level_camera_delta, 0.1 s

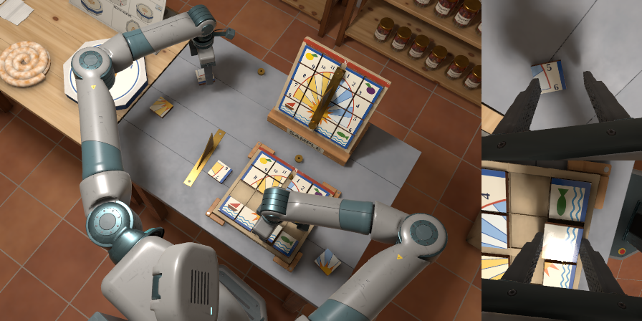R 95 1350 330, 0 100 0, -59 0 -81, 57. L -106 1338 870, 1 100 -2, 22 -2 -98, 68. Base. Camera 1407, 1 93 38, 100 -1 0

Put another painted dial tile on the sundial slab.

R497502498500496501490 L487530522502495501500 B500500500
